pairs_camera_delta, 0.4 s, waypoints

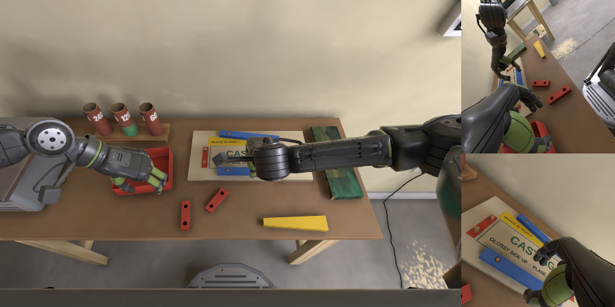R 62 31 651, -1 54 84, 0 -84 54, 50, tips 15 14 125, 24 79 126, 7 79 125, -10 40 66, -21 39 59. L -213 86 553, 1 56 83, -100 6 -3, 50, tips 15 -14 124, 24 -79 125, 6 -79 125, -10 -40 66, -21 -39 60. Base. Head 0 56. Camera 1396, 0 -56 -83

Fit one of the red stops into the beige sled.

R: position x=+113 y=+13 z=-46 rotation rx=-0.2 ry=-11.9 rz=-18.9 thumb thumb_x=+0 thumb_y=+0 thumb_z=+0 index index_x=+0 index_y=+0 index_z=+0 middle middle_x=+0 middle_y=+0 middle_z=+0 ring ring_x=+0 ring_y=-1 ring_z=+0 little little_x=+1 little_y=+0 little_z=+0 | L: position x=+77 y=+40 z=+13 rotation rx=+0.4 ry=-0.2 rz=+0.7 grip=-1 thumb thumb_x=+0 thumb_y=+0 thumb_z=+0 ring ring_x=+0 ring_y=+0 ring_z=+0 little little_x=+0 little_y=+0 little_z=+0 | base forward=+0 left=+0 turn_left=+0.0 | head pan=+0.1 tilt=+0.0
